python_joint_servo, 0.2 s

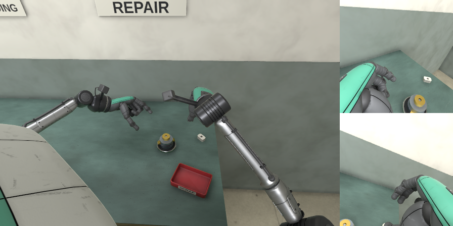R joints 51 47 -29 120 34 -80 56, 572 -185 230, 33 22 -92, 94 -18 29, 43, tips 15 18 124, 24 76 125, 6 76 125, -10 40 66, -22 39 60. L joints 76 29 -68 68 106 -45 13, 630 -5 131, -25 -69 -68, -93 37 -2, 55, tips 15 1 124, 16 -95 126, 6 -43 74, -10 -40 66, -21 -39 60. Torso joints 241. Base. Camera 41 -168 687, 75 8 -66, 8 -100 -2
right.servo_j([0.885, 0.813, -0.506, 2.090, 0.600, -1.393, 0.984])
right.gripper.move(0.043)
right.move_thumb(0.015, 0.018, 0.124)
right.move_index(0.024, 0.076, 0.125)
right.move_middle(0.006, 0.076, 0.125)
right.move_ring(-0.010, 0.040, 0.066)
right.move_little(-0.022, 0.039, 0.060)
left.servo_j([1.318, 0.510, -1.193, 1.184, 1.857, -0.782, 0.233])
left.gripper.move(0.055)
left.move_thumb(0.015, 0.001, 0.124)
left.move_index(0.016, -0.095, 0.126)
left.move_middle(0.006, -0.043, 0.074)
left.move_ring(-0.010, -0.040, 0.066)
left.move_little(-0.021, -0.039, 0.060)
torso.move(0.241)
base.move(0.000, 0.000, 0.000)

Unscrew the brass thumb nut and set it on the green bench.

right.servo_j([1.009, 0.696, -0.630, 1.960, 0.622, -1.469, 0.859])
right.move_middle(0.006, 0.076, 0.126)
right.move_little(-0.021, 0.039, 0.060)
left.servo_j([1.334, 0.317, -1.133, 0.809, 1.953, -0.972, -0.097])
left.move_thumb(0.015, 0.001, 0.125)
left.move_ring(-0.010, -0.040, 0.065)
left.move_little(-0.021, -0.039, 0.059)
